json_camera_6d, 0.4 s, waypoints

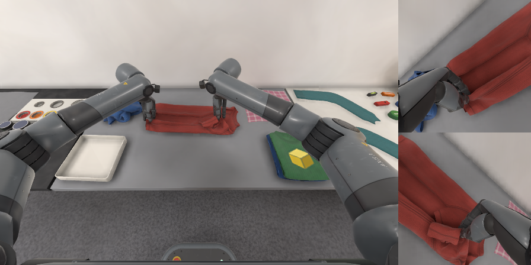R 83 -75 720, 1 91 42, -1 -42 91, 0, tips 15 41 124, 24 52 125, 6 53 126, -13 48 121. L -218 -61 722, 0 90 43, 0 43 -90, 0, tips 16 -45 121, 24 -57 124, 6 -58 123, -13 -53 121. Base. Head 0 50. Camera 1333, 0 -64 -77
{"right": {"position": [0.083, -0.075, 0.720], "rotation": [-1.000, 0.013, -0.001, -0.007, -0.422, 0.906], "gripper": 0.000, "thumb": [0.015, 0.041, 0.124], "index": [0.024, 0.052, 0.125], "middle": [0.006, 0.053, 0.126], "ring": [-0.013, 0.048, 0.121]}, "left": {"position": [-0.218, -0.061, 0.722], "rotation": [1.000, 0.003, -0.002, -0.003, 0.434, -0.901], "gripper": 0.000, "thumb": [0.016, -0.045, 0.121], "index": [0.024, -0.057, 0.124], "middle": [0.006, -0.058, 0.123], "ring": [-0.013, -0.053, 0.121]}, "base": [0.000, 0.000, 0.000], "head": [0.001, 0.872]}

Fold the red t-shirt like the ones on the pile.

{"right": {"position": [0.083, -0.075, 0.731], "rotation": [-1.000, 0.013, -0.001, -0.007, -0.417, 0.909], "gripper": 0.000, "thumb": [0.022, 0.079, 0.104], "index": [0.022, 0.029, 0.114], "middle": [0.006, 0.040, 0.119], "ring": [-0.012, 0.048, 0.121]}, "left": {"position": [-0.218, -0.061, 0.727], "rotation": [1.000, 0.003, -0.002, -0.003, 0.418, -0.908], "gripper": 0.000, "thumb": [0.021, -0.072, 0.106], "index": [0.023, -0.038, 0.116], "middle": [0.006, -0.051, 0.120], "ring": [-0.013, -0.053, 0.121]}, "base": [0.000, 0.000, 0.000], "head": [0.001, 0.872]}
